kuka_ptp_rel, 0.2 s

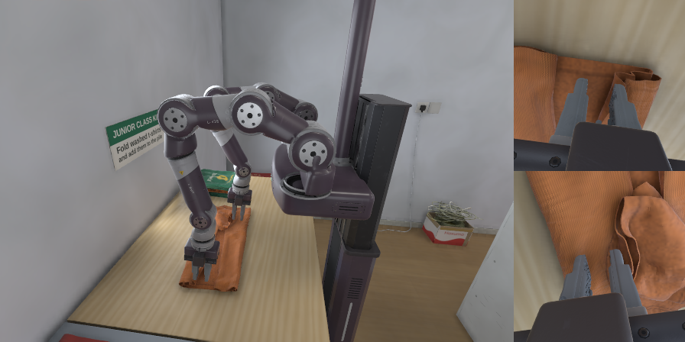R joints -18 65 15 125 1 -31 -75, 292 -115 42, 9 2 -100, 100 3 9, 23. L joints 3 61 23 111 0 -19 89, 352 203 35, 9 0 -100, 99 3 9, 25. Torso joints 843. Base. Camera 133 761 647, 9 -91 -40, -99 -10 2

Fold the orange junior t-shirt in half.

R: PTP_REL {A1 -0.57, A2 -1.66, A3 0.62, A4 2.06, A5 0.17, A6 -1.00, A7 0.47}
R: GRIP(25.7)
L: PTP_REL {A1 0.02, A2 -1.83, A3 0.69, A4 2.18, A5 -0.03, A6 -1.03, A7 0.01}
